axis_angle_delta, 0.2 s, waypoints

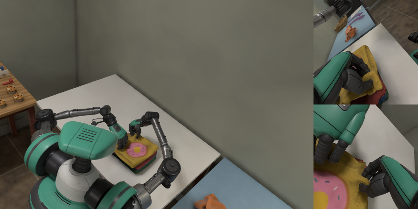R 577 54 92, -1 -12 -99, 9 99 -12, 16, tips 15 30 125, 21 62 126, 4 59 126, -12 60 122, -28 61 109. L 436 74 96, -1 -13 -99, 8 99 -13, 17, tips 15 -28 124, 21 -60 126, 4 -60 126, -12 -60 122, -27 -61 109. Base. Camera -355 -477 1197, 71 33 -61, 54 -82 18

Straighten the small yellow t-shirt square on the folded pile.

right position: -0.1 -0.2 -0.1; rotation: -0.82 -0.43 -0.37 0.2; gripper: 0.0; thumb: 0.0 0.6 0.0; index: 0.0 -0.6 0.0; middle: 0.0 -0.6 0.0; ring: 0.0 -0.5 0.0; little: 0.0 -0.5 0.0
left position: 0.0 -0.2 0.0; gripper: 0.6; thumb: 0.0 -0.5 0.0; index: 0.0 0.7 0.0; middle: 0.0 0.6 0.0; ring: 0.0 0.6 0.0; little: 0.0 0.5 0.0
base: 0.0 0.0 0.0
